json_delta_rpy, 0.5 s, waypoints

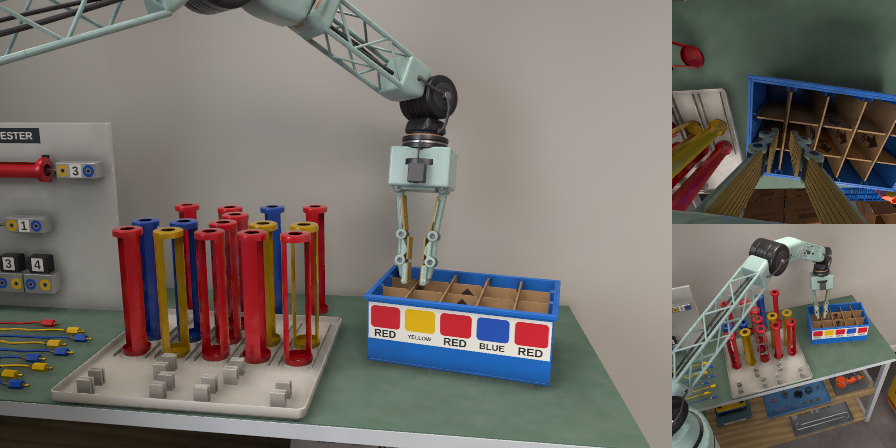R 1007 58 951, -18 -18 -97, 71 -71 1, 23. Base. Camera 374 -948 1311, 41 89 -22, 91 -42 -1

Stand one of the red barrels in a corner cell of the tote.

{"arm": {"position": {"x": -25.0, "y": 63.8, "z": 64.1}, "rotation": {"roll": 4.5, "pitch": -7.2, "yaw": -9.1}, "grip": 0.39}, "base": {"forward": 0.0, "left": 0.1, "turn_left": 0.0}}
